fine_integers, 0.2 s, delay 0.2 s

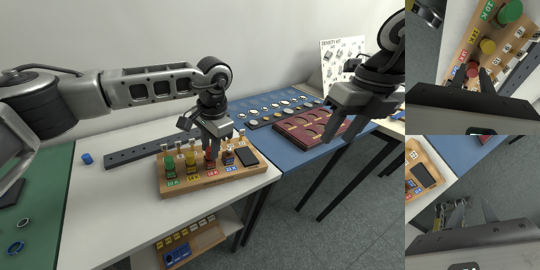R 400 -322 1002, 0 0 -100, 0 -100 0, 40. L 453 -37 918, 0 0 -100, 85 52 0, 31. Base. Camera 126 -3 1240, 78 -3 -63, -4 -100 0
40036,-32181,100157,31384,52,12,4023,45305,-3667,91814,-15397,-27359,-23,3134,0,0,0

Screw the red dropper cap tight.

40035,-32160,100203,31383,52,15,4023,45290,-3677,91800,-12578,-28770,-30,3128,-18,2,1
